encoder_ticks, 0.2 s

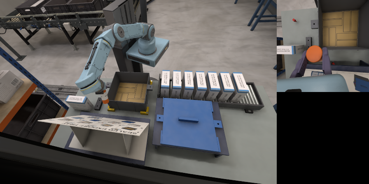R joints 90 59 25 46 -86 144 -71, 109 -589 253, -28 47 -84, 86 52 1, 37. Torso joints 534. Base. Camera 569 -849 813, -38 46 -80, 85 51 -12
3073,2720,2332,2571,1073,3682,1244,37,534,0,0,2048

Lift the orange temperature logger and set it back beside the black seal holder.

3069,2735,2347,2547,1103,3678,1320,0,534,0,0,2048
